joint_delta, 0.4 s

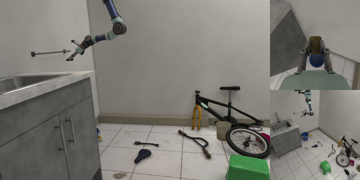R joints 72 -29 112 35 -39 134, 181 -278 991, 57 -56 -60, -70 -71 0, 28. Torso joints 491. Base. Camera 1290 1245 1072, -78 -58 -22, -58 81 -7

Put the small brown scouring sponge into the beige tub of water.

R500500500499501501499 B464498415
